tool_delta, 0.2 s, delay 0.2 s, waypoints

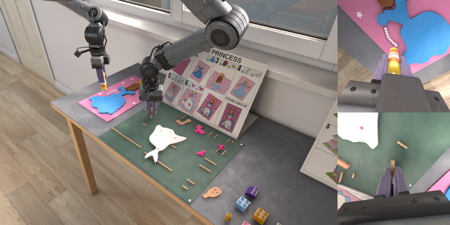R -70 646 864, 0 100 0, -100 0 0, 10. L -313 592 1057, 0 100 -1, -2 -1 -100, 26. Base. Camera 1391, 0 60 80, 100 0 0

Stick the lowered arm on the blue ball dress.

R464538485500500455498 L430430485501500500489 B500500500
